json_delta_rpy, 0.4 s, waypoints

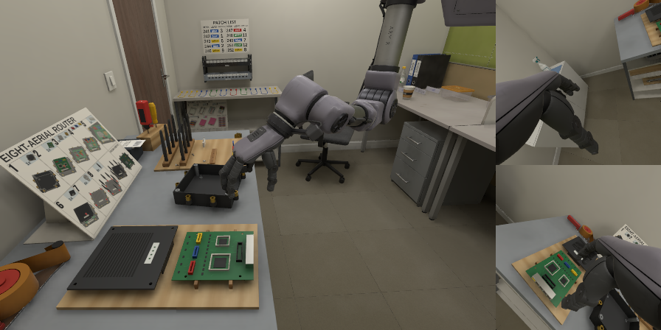R 512 -327 1052, 9 -5 -99, 85 -51 10, 78, tips 15 0 124, 25 93 126, 5 94 125, -11 40 66, -27 38 60. L 470 280 1173, 0 0 -100, -97 26 0, 96, tips 15 12 123, 26 -106 124, 5 -106 125, -16 -106 122, -40 -102 103. Base. Camera 869 -5 1366, -65 -60 -47, -66 75 -3

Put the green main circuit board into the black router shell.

{"right": {"position": {"x": 28.4, "y": 1.2, "z": -60.0}, "rotation": {"roll": -2.1, "pitch": -2.7, "yaw": -16.7}, "grip": 0.65, "thumb": {"thumb_x": 0.1, "thumb_y": 9.8, "thumb_z": 0.0}, "index": {"index_x": -1.2, "index_y": -9.1, "index_z": -0.1}, "middle": {"middle_x": 0.0, "middle_y": -10.1, "middle_z": 0.0}, "ring": {"ring_x": 0.2, "ring_y": -0.7, "ring_z": 0.6}, "little": {"little_x": -0.2, "little_y": -0.2, "little_z": 0.5}}, "left": {"position": {"x": 0.2, "y": 0.1, "z": 0.6}, "rotation": {"roll": 0.0, "pitch": 0.1, "yaw": -0.3}, "thumb": {"thumb_x": -0.1, "thumb_y": -0.1, "thumb_z": 0.0}, "index": {"index_x": 0.0, "index_y": 0.1, "index_z": 0.0}, "middle": {"middle_x": 0.0, "middle_y": 0.1, "middle_z": 0.0}, "little": {"little_x": 0.0, "little_y": 0.1, "little_z": 0.0}}, "base": {"forward": 0.0, "left": -0.2, "turn_left": 0.0}}
